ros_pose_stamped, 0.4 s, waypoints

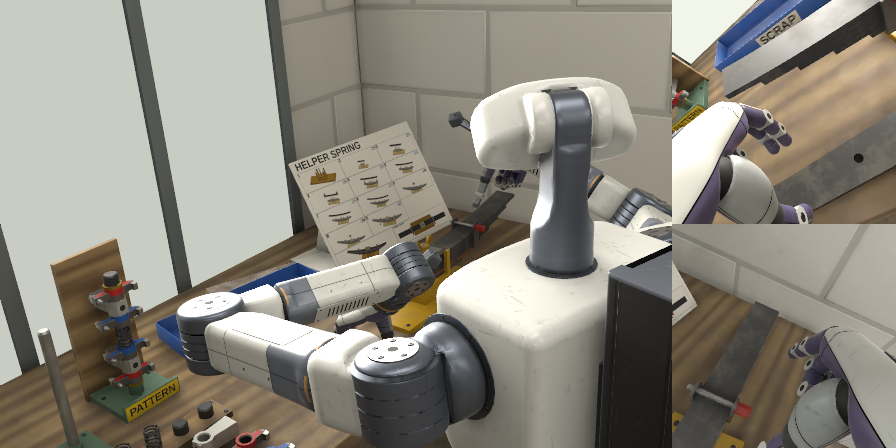R 662 -456 1002, 30 9 -95, 29 -96 0, 72, tips 15 -12 123, 15 106 124, 6 44 74, -10 40 66, -21 39 60. L 478 8 874, 0 0 -100, -94 -33 0, 60, tips 15 -9 124, 24 -84 126, 6 -84 125, -10 -40 66, -22 -39 60. Base. Camera -497 611 1598, 80 -46 -38, -53 -84 -9
right_pose: {position: {x: 0.6617, y: -0.4564, z: 1.0020}, orientation: {x: -0.977, y: -0.146, z: -0.155, w: 0.022}}
right_gripper: {position: 0.0719}
right_thumb: {thumb_x: 0.0151, thumb_y: -0.0123, thumb_z: 0.1230}
right_index: {index_x: 0.0154, index_y: 0.1056, index_z: 0.1238}
right_middle: {middle_x: 0.0061, middle_y: 0.0437, middle_z: 0.0740}
right_ring: {ring_x: -0.0097, ring_y: 0.0398, ring_z: 0.0663}
right_little: {little_x: -0.0215, little_y: 0.0390, little_z: 0.0599}
left_pose: {position: {x: 0.4776, y: 0.0078, z: 0.8741}, orientation: {x: -0.815, y: 0.580, z: 0.000, w: 0.001}}
left_gripper: {position: 0.0597}
left_thumb: {thumb_x: 0.0152, thumb_y: -0.0094, thumb_z: 0.1244}
left_index: {index_x: 0.0236, index_y: -0.0841, index_z: 0.1255}
left_middle: {middle_x: 0.0061, middle_y: -0.0842, middle_z: 0.1251}
left_ring: {ring_x: -0.0098, ring_y: -0.0399, ring_z: 0.0664}
left_little: {little_x: -0.0217, little_y: -0.0391, little_z: 0.0597}
base: {forward: 0.0000, left: 0.0000, turn_left: 0.000}

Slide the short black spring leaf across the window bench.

right_pose: {position: {x: 0.6614, y: -0.4565, z: 1.0012}, orientation: {x: -0.977, y: -0.146, z: -0.154, w: 0.022}}
right_gripper: {position: 0.0717}
right_thumb: {thumb_x: 0.0149, thumb_y: -0.0120, thumb_z: 0.1231}
right_index: {index_x: 0.0156, index_y: 0.1057, index_z: 0.1242}
right_middle: {middle_x: 0.0061, middle_y: 0.0437, middle_z: 0.0739}
right_ring: {ring_x: -0.0098, ring_y: 0.0399, ring_z: 0.0661}
right_little: {little_x: -0.0213, little_y: 0.0390, little_z: 0.0598}
left_pose: {position: {x: 0.4786, y: 0.0082, z: 0.8122}, orientation: {x: -0.817, y: 0.577, z: 0.002, w: -0.002}}
left_gripper: {position: 0.0601}
left_thumb: {thumb_x: 0.0153, thumb_y: -0.0092, thumb_z: 0.1244}
left_index: {index_x: 0.0234, index_y: -0.0843, index_z: 0.1255}
left_middle: {middle_x: 0.0065, middle_y: -0.0842, middle_z: 0.1251}
left_ring: {ring_x: -0.0098, ring_y: -0.0399, ring_z: 0.0659}
left_little: {little_x: -0.0210, little_y: -0.0391, little_z: 0.0596}
base: {forward: 0.0001, left: 0.0000, turn_left: 0.000}
